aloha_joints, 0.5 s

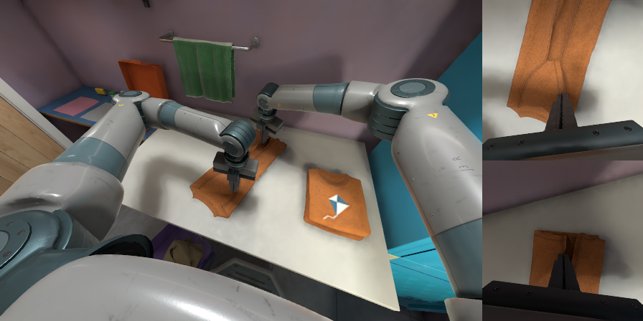R joints 94 -1 -110 70 -92 67 96, 706 99 34, 23 3 -97, -37 -92 -11, 2. L joints 79 35 -89 137 79 -98 -73, 410 143 45, 3 8 -100, 9 -99 -8, 3. Torso joints 627. Base. Head 18 50. Camera 129 25 567, 61 20 -77, 31 -95 0
[1.378, 0.603, -1.550, 2.387, 1.379, -1.717, -1.280, 0.02, 1.643, -0.021, -1.915, 1.227, -1.608, 1.170, 1.677, 0.02, 0.627, 0.000, 0.000, 0.000, 0.313, 0.874]

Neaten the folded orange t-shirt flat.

[1.367, 0.572, -1.554, 2.375, 1.367, -1.721, -1.219, 0.04, 1.647, 0.001, -1.920, 1.273, -1.621, 1.166, 1.773, 0.00, 0.626, 0.000, 0.000, 0.000, 0.313, 0.874]
